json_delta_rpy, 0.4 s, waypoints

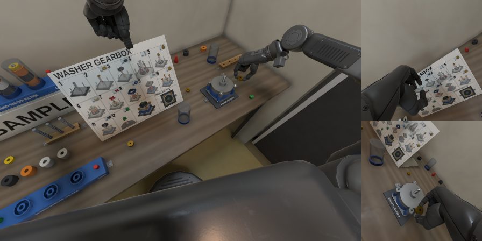R 483 -385 125, 1 0 -100, 68 73 0, 10, tips 15 28 124, 16 63 125, 7 44 67, -10 41 60, -22 41 54. L 458 57 343, 0 -1 -100, -91 -42 0, 6, tips 17 -32 106, 18 -62 108, 6 -44 75, -10 -40 66, -22 -39 59. Base. Head -12 59. Camera 71 -16 566, 48 -11 -87, -21 -98 0

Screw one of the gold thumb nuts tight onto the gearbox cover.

{"right": {"position": {"x": -2.9, "y": 8.0, "z": -14.3}, "rotation": {"roll": 0.2, "pitch": 0.6, "yaw": 2.2}, "grip": 0.00, "thumb": {"thumb_x": 1.2, "thumb_y": 4.9, "thumb_z": -0.9}, "index": {"index_x": 0.5, "index_y": -4.6, "index_z": -1.1}, "middle": {"middle_x": 0.0, "middle_y": 0.0, "middle_z": -0.6}, "ring": {"ring_x": 0.0, "ring_y": 0.6, "ring_z": -0.5}, "little": {"little_x": 0.2, "little_y": 0.0, "little_z": -0.1}}, "left": {"position": {"x": 0.3, "y": -0.5, "z": -0.2}, "rotation": {"roll": -0.1, "pitch": 0.0, "yaw": 0.0}, "thumb": {"thumb_x": 0.0, "thumb_y": 0.2, "thumb_z": 0.1}, "index": {"index_x": -0.1, "index_y": -0.1, "index_z": 0.1}, "middle": {"middle_x": -0.1, "middle_y": 0.4, "middle_z": -0.5}, "ring": {"ring_x": 0.0, "ring_y": -0.1, "ring_z": 0.1}, "little": {"little_x": 0.9, "little_y": 0.2, "little_z": -0.1}}, "base": {"forward": 0.1, "left": -0.1, "turn_left": 0.0}}
